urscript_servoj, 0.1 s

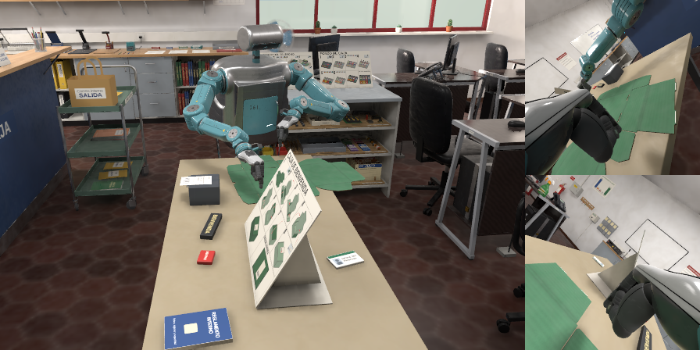R joints 79 41 -68 62 31 -33 47, 780 -359 76, 43 -5 -90, 90 -9 43, 0, tips 21 44 80, 18 48 125, 6 44 75. L joints 65 28 -70 127 36 -62 32, 426 -48 74, 14 -23 -96, -50 82 -27, 0, tips 21 -44 81, 17 -47 124, 6 -44 75. Torso joints 205. Base. Camera 2019 -1054 715, -80 46 -39, 50 87 0
servoj([1.3820, 0.7070, -1.1890, 1.0757, 0.5364, -0.5843, 0.8224]) # right
rq_move(255) # right
set_thumb([0.021, 0.044, 0.080]) # right
set_index([0.018, 0.048, 0.125]) # right
set_middle([0.006, 0.044, 0.075]) # right
servoj([1.1325, 0.4929, -1.2296, 2.2087, 0.6335, -1.0790, 0.5502]) # left
rq_move(255) # left
set_thumb([0.021, -0.044, 0.081]) # left
set_index([0.017, -0.047, 0.124]) # left
set_middle([0.006, -0.044, 0.075]) # left
set_torso([0.205])
set_base([0.000, 0.000, 0.0000])

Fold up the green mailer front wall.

servoj([1.3267, 0.6493, -1.1743, 0.9526, 0.4794, -0.4798, 0.8398]) # right
set_thumb([0.021, 0.045, 0.080]) # right
servoj([1.0576, 0.4481, -1.2762, 2.1461, 0.5240, -1.0295, 0.5457]) # left
set_index([0.018, -0.048, 0.124]) # left
set_middle([0.007, -0.043, 0.075]) # left
set_base([0.000, 0.000, 0.0001])
